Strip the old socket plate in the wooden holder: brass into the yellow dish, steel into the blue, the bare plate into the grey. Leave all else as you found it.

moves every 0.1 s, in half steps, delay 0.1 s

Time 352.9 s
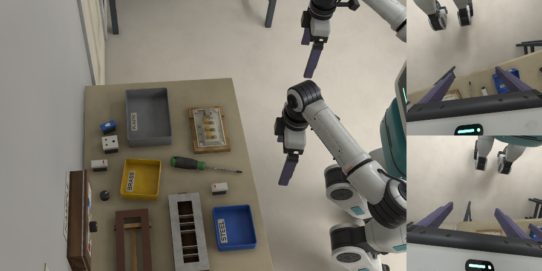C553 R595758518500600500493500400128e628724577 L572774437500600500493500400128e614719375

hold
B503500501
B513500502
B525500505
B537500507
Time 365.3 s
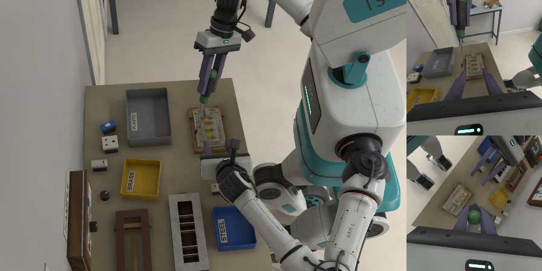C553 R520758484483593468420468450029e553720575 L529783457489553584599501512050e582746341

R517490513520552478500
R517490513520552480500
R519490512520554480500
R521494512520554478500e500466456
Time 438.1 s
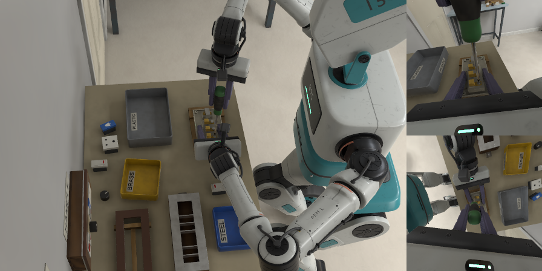C553 R529763475500600500407500537029e552700547 L525802485489551585599500512050e558750359

R498500500500616500500e527466490
R498500500500616500500
R500498498500616500500
R500500498500608500500
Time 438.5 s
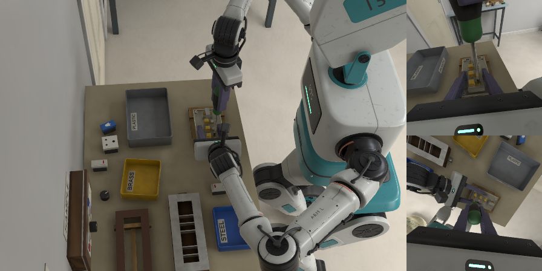C553 R529763475500600500471500596029e558692545 L525802485489551585599500512050e558750359

R498500500500566500500
R498500500500522500500
hold
hold
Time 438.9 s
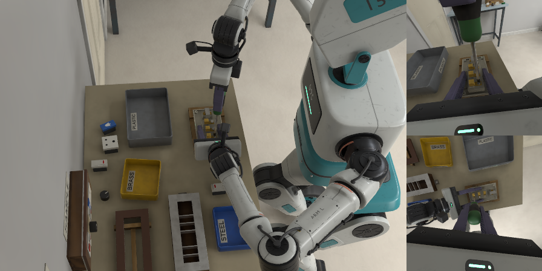C553 R529762475500600500522500597029e561689543 L525802485489551585599500512050e558750359

R500506500500508500500e506494497
R500510500500512500500
R498508500500478500500
R498504502500436500500
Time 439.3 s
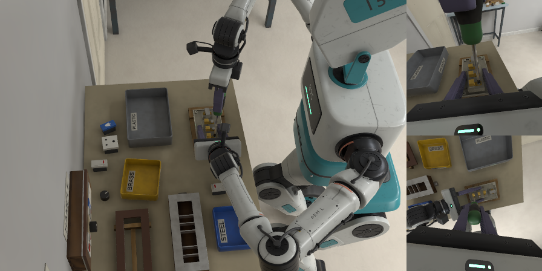C553 R529763475500600500527500596029e562688542 L525802485489551585599500512050e558750359

R498504502500406500500
R498504502500390500500
R498504502500384498500e475532514
R496504502500382498500
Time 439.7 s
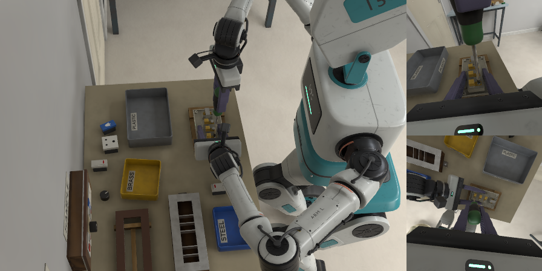C553 R529763475499600500464499593029e557693545 L525802485489551585599500512050e558750359

R498504502500382498500
R496504502498382498500e477534512
R498504502498382498500
R498504500500382500500
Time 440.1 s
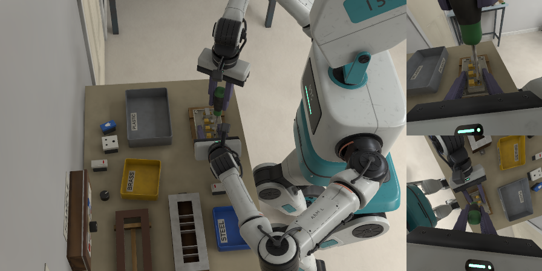C553 R529763475500600500405500530029e551700547 L525802485489551585599500512050e558750359

R498504500500380500500
R496504500500380498500e482530502
R496504500500382498500
R498504500500386498500
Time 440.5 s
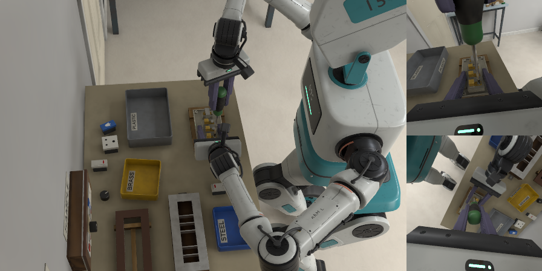C553 R529763475499600500418499443029e547707547 L525802485489551585599500512050e558750359

R498504500500408498500
R498502500500434498500
R500498500500464500500
R500494502500496500500
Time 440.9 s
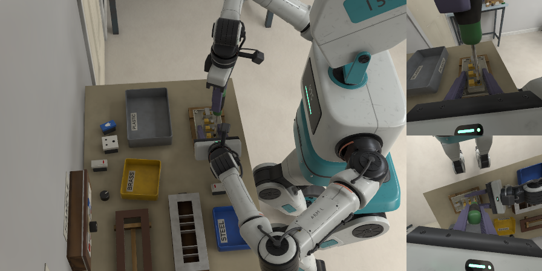C553 R529763475500600500473500404029e544712547 L525802485489551585599500512050e558750359

R500492502500548498500e510482501
R498496502500594498500e516470501
R498500500500612500500
R500500500500616500500
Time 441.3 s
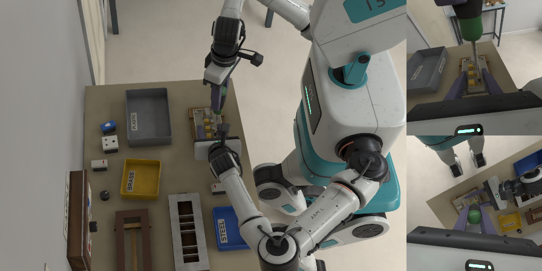C553 R529762475500600500444500417029e546709547 L525802485489551585599500512050e558750359

R500500500500616500500
R500500500500616500500e520468502
R500500500498616500500
R500500500500616502500
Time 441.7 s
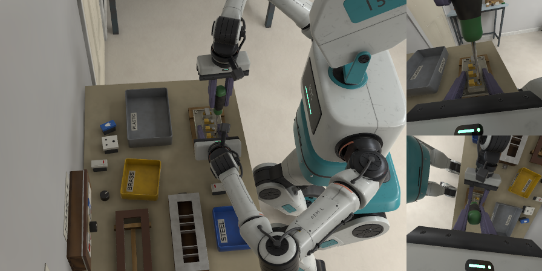C553 R529762475500600500400500492029e549703547 L525802485489551585599500512050e558750359

R498502502500616500500e525468494
R500500500500616500500
R500498500500616500500
R500500498500616500500
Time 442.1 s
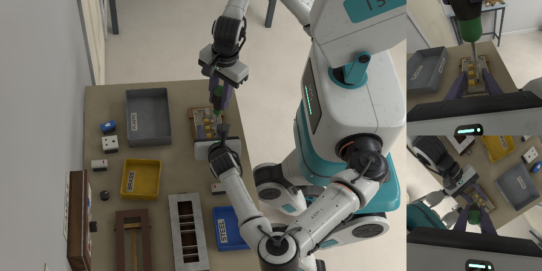C553 R529762475500600500431500573029e555696546 L525802485489551585599500512050e558750359

R498502498500616500500e529466484
R498500500500608500500
R498498500500566500500
R500500500500522500500
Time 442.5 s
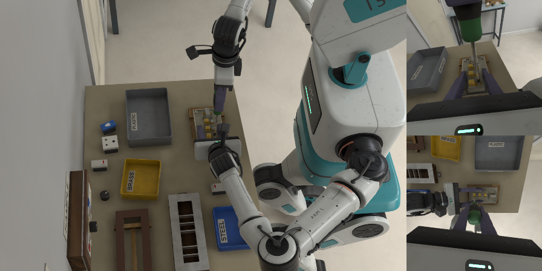C553 R529762475500600500512500599029e561689543 L525802485489551585599500512050e558750359

hold
hold
R498506500500510500500
R498512500500512500500
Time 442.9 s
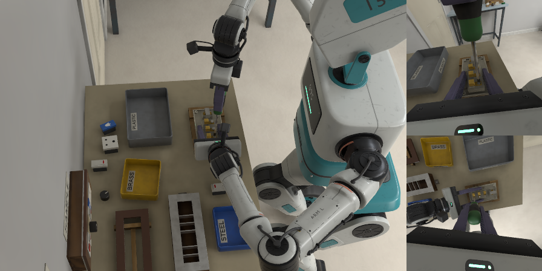C553 R529762475500600500521500598029e561688543 L525802485489551585599500512050e558750359

R498508502500478500500
R498504502500436500500
R498504502500406500500e477526512
R498504502500388500500
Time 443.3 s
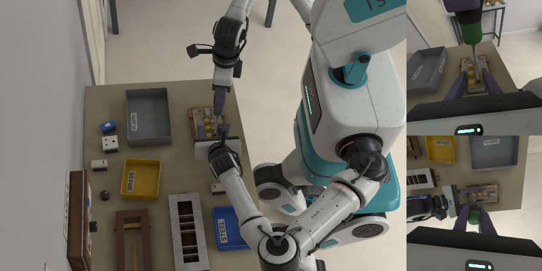C553 R529763475499600500504500600029e560690544 L525802485489551585599500512050e558750359

R498504502500382498500
R498504502500382498500e473534512
R498504502500382498500
R498504502500382498500
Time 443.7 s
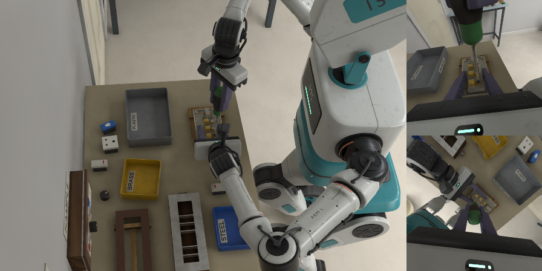C553 R529763475499600500426500568029e554697546 L525802485489551585599500512050e558750359

R498504502500382498500e477532506
R498504502500382498500
R498504502500382498500
R498504500500382498500
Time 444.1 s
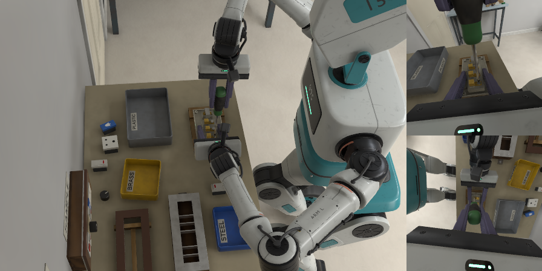C553 R529763475499600500401499485029e549704547 L525802485489551585599500512050e558750359

R498504500500382498500e484528499
R498504500500384498500
R498504500500406498500
R498502500500432498500
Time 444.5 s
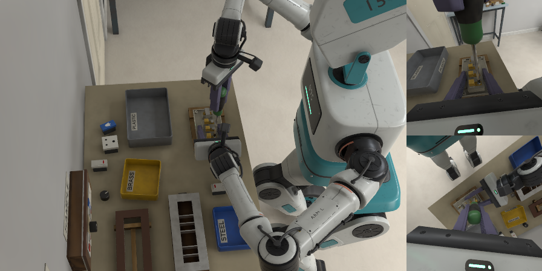C553 R529763475499600500450499414029e545710547 L525802485489551585599500512050e558750359

R500498500500464498500
R500494500500496500500
R500494502500546500500
R498496502500594500500e514472501
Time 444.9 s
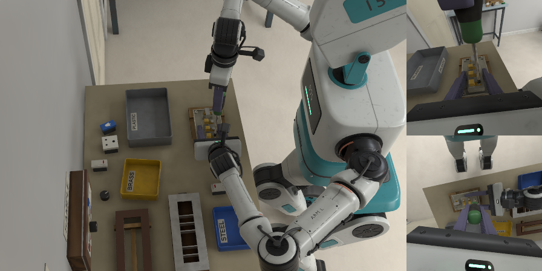C553 R529763475500600500477500403029e544712547 L525802485489551585599500512050e558750359

R498498500500614498500
R500500500500616500500
R500502502500616500500e520470504
R500500500498616500500
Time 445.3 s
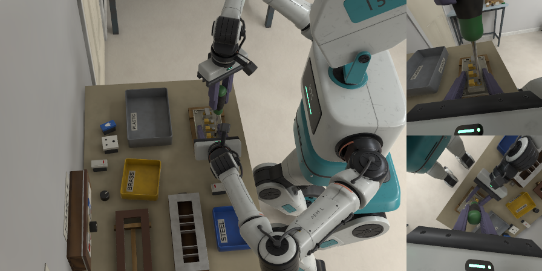C553 R529762475500600500414500449029e547706547 L525802485489551585599500512050e558750359

R500500500498616500500
R500500500500616500500e522468496
R500500500500616500500
R500500500500616500500
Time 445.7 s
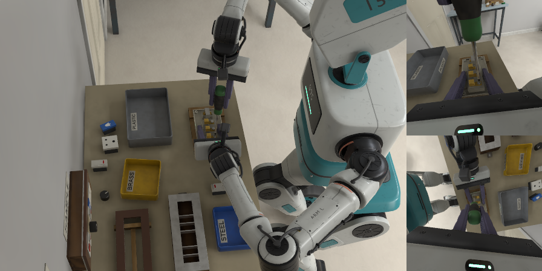C553 R529762475500600500406500535029e552700547 L525802485489551585599500512050e558750359

R500500500500616500500e527466490
R498500498500616500500
R498500498500616500500
R498500500500608500500e529468484
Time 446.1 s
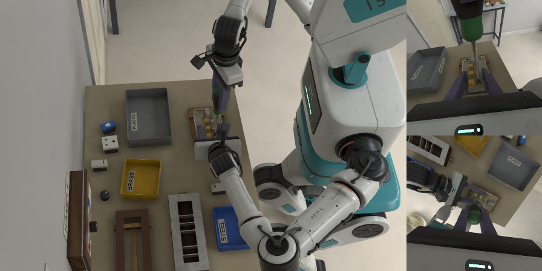C553 R529762475500600500469500595029e558692545 L525802485489551585599500512050e558750359

R500500500500566500500
R500500500
R498500500500502500500
hold
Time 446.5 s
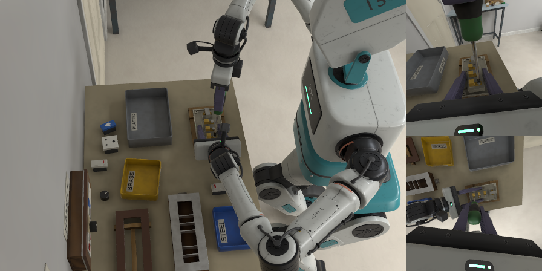C553 R529762475500600500520500598029e562688543 L525802485489551585599500512050e558750359

R498502500500502500500
R498506500500512500500
R498510500500514500500
R500506500500480500500
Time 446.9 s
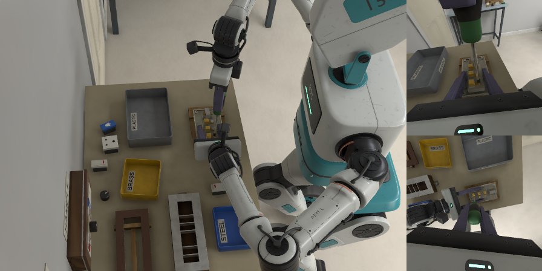C553 R529763475499600500526500597029e562688542 L525802485489551585599500512050e558750359

R500504502500438500500
R498504502500406498500
R498504502500390498500
R498504502500384498500e475532512
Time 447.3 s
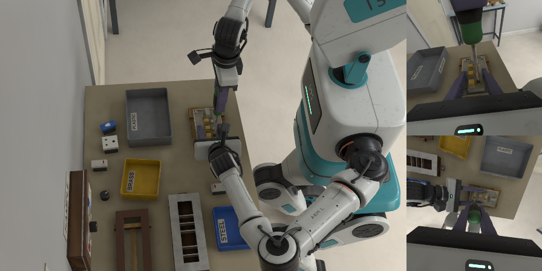C553 R529763475499600500474500597029e558691544 L525802485489551585599500512050e558750359

R498504502500382498500
R498504502500382498500
R498504502500382498500
R498504502500382498500e477530506
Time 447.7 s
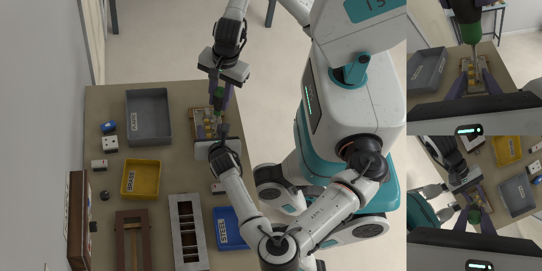C553 R529763475499600500408499540029e553699546 L525802485489551585599500512050e558750359

R498504502500382498500
R498504502500382498500
R498502502500384498500
R498502500500384498500e484528499
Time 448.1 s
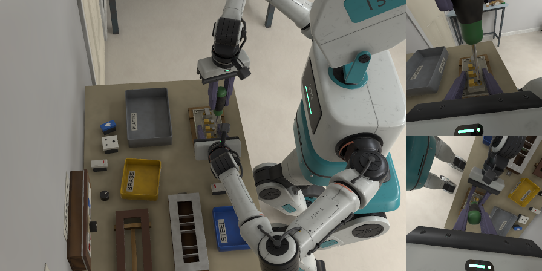C553 R529763475499600500412499453029e548706547 L525802485489551585599500512050e558750359

R498502500500386500500
R498502500500408500500
R498502500500434500500
R498498500500466500500
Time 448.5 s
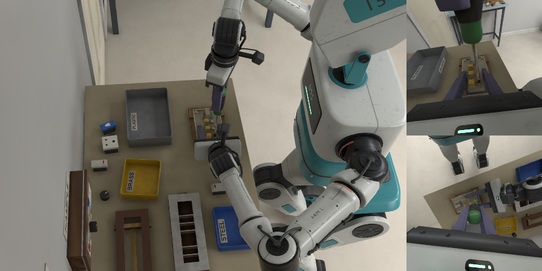C553 R529763475500600499469499405029e545711547 L525802485489551585599500512050e558750359

R498494500500498500500
R500492500500548500500e510480499
R500496500500594498500e516470499
R500500502500612498500
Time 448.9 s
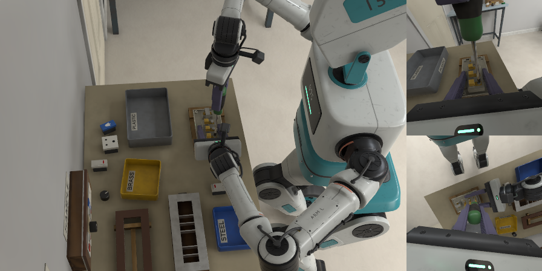C553 R529762475500600500453500412029e545711547 L525802485489551585599500512050e558750359

R498500502500616500500
R498500502500616500500
R500500500500616500500e520468500
R500500500500616500500
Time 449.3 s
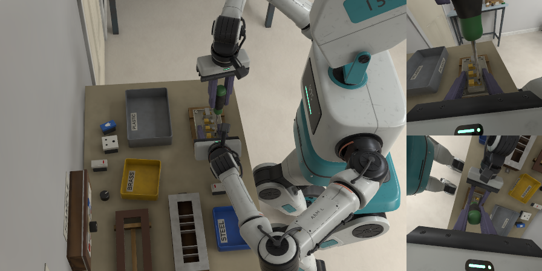C553 R529762475500600500402500481029e548705547 L525802485489551585599500512050e558750359

R500500500500616500500
R500500500500616500500e524468496
R500500500500616500500
R500500498500616500500
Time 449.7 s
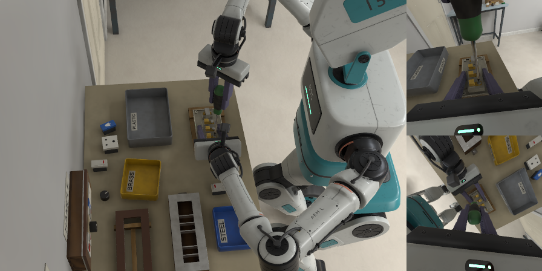C553 R529762475500600500424500565029e553698546 L525802485489551585599500512050e558750359

R498500498500616500500e529466488
R498500500500616500500
R500500500500608500500
R500500500500566500500
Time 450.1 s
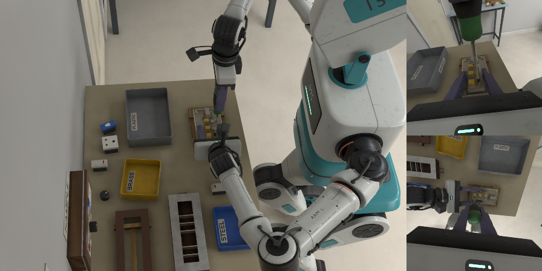C553 R529762475500600500502500600029e559691544 L525802485489551585599500512050e558750359

R498500500500522500500
hold
hold
R498506500502510500500
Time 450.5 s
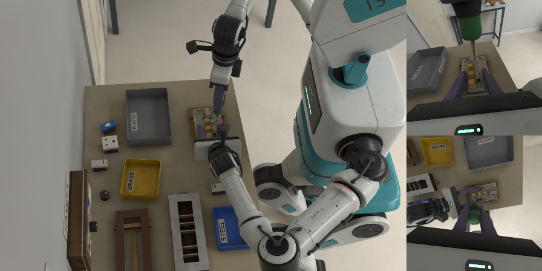C553 R529762475500600499522501598029e561689543 L525802485489551585599500512050e558750359

R498512500500512500500
R500508500500478500500
R500508502500436500500
R498508502500406498500e477526514
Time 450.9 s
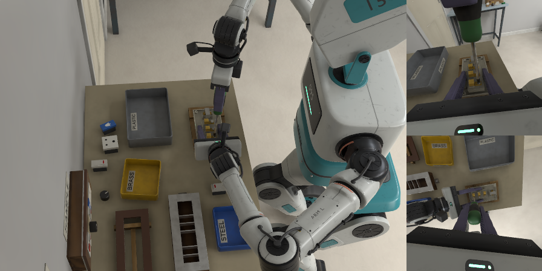C553 R529763475499600500512500599029e561689543 L525802485489551585599500512050e558750359

R498508502500390498500e473530516
R498508502500382498500e471534516
R498508502500380498500e473536514
R498508502500382498500e473538512
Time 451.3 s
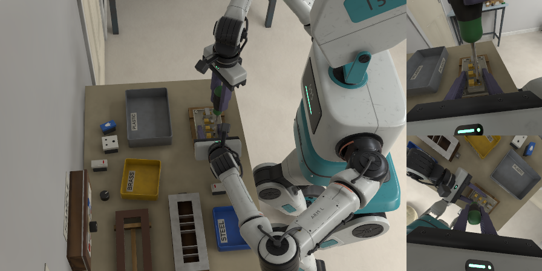C553 R529763475499600500434499575029e556694545 L525802485489551585599500512050e558750359

R498508502500382498500e473538512
R496508502500382498500e475536510
R496508502500382498500e477536506
R496508502500382498500e478536504
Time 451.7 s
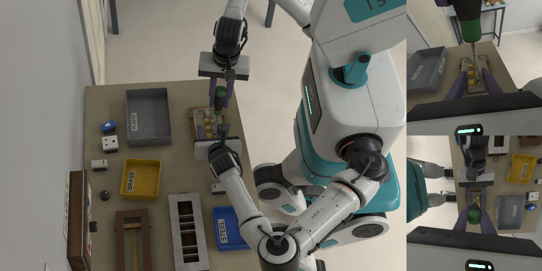C553 R529763475499600500400499496029e550702547 L525802485489551585599500512050e558750359

R496508502500382498500e480534502
R498508502500382498500e480532500
R498508500502386498500e482530498
R498508500502406498500e486524497
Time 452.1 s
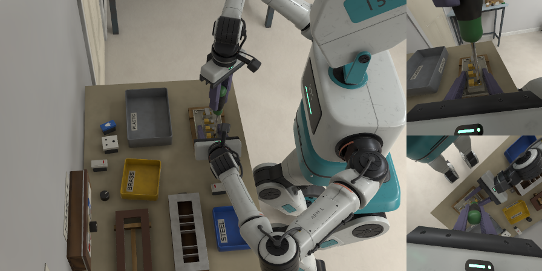C553 R529762475499600499440499420029e546708548 L525802485489551585599500512050e558750359

R498506502502432498500
R498502502500462498500
R498498502500496498500
R500496502502548500500
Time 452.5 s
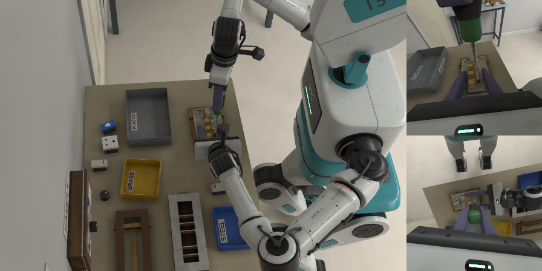C553 R529762475500600499478499403029e544712547 L525802485489551585599500512050e558750359

R500498502502592500500
R500500502500612500500e518472503
R498500502498616500500
R500500500498616500500
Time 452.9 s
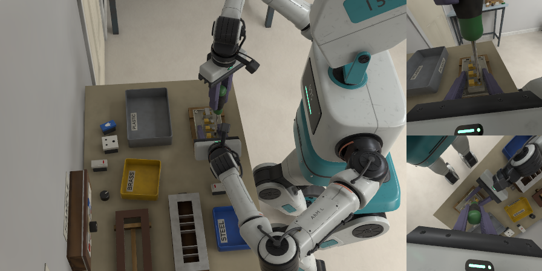C553 R529762476500600501420500440029e547708547 L525802485489551585599500512050e558750359

R500500500500616500500e520468500
R500500500500616500500
R500500500500616500500
R500500500500616500500
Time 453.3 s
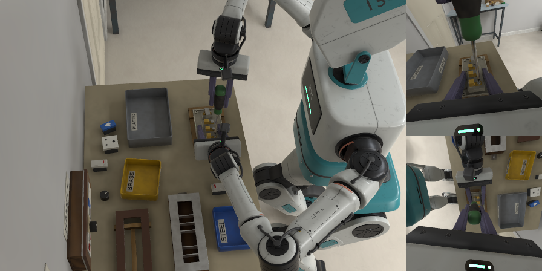C553 R529762475500600500403500525029e551701547 L525802485489551585599500512050e558750359

R500500498500616500500e527464492
R500500498500616500500
R498500498500616500500
R498500500500616500500
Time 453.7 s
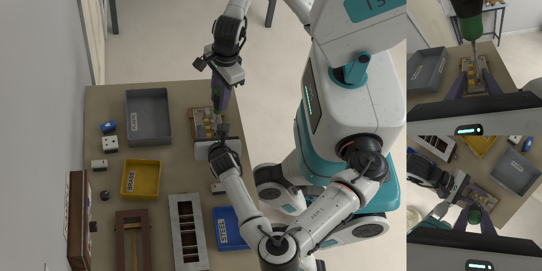C553 R529762475500600500459500591029e556694545 L525802485489551585599500512050e558750359

R498500500500608500500e531468485
R500500500500566500500
R498500500500522500500
hold
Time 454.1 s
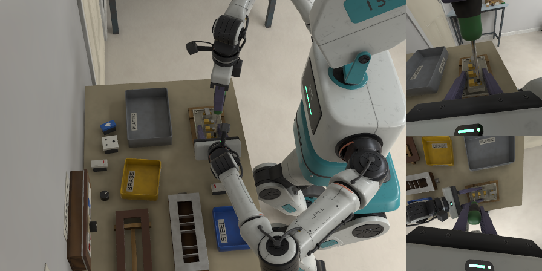C553 R529762475500600500521500598029e562688543 L525802485489551585599500512050e558750359

hold
R500506500500510500500
R500510500500512500500
R498508500500478500500
